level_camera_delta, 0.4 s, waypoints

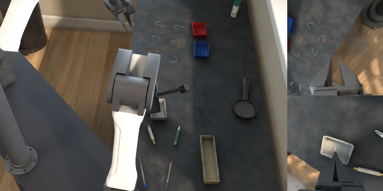R 80 986 740, 2 94 35, 20 34 -92, 0. L -19 873 1021, 22 97 -2, -84 18 -51, 18. Camera 1015, 3 78 63, 100 -4 0

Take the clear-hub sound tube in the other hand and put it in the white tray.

R503506493 L500500500500500500500
